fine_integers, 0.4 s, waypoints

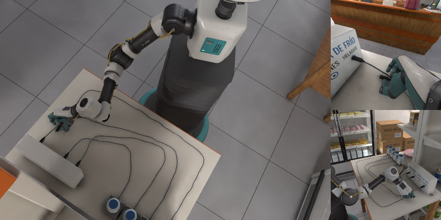R 444 -600 15, 46 -19 -87, -38 -93 0, 13, tips 17 27 106, 17 67 107, 6 44 74, -10 40 66, -21 39 59. Base. Camera 868 -268 1399, -40 9 -91, -14 98 16
44362,-59982,1479,28865,-5639,7757,1343,1732,2683,10643,1730,6687,10737,600,4366,7415,-984,3999,6602,-2109,3873,5943,0,0,0

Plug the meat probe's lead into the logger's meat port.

44393,-60006,-268,28857,-5641,7778,1319,1718,2698,10653,1761,6700,10742,573,4305,7378,-991,3996,6589,-2067,3884,5863,9,-7,1
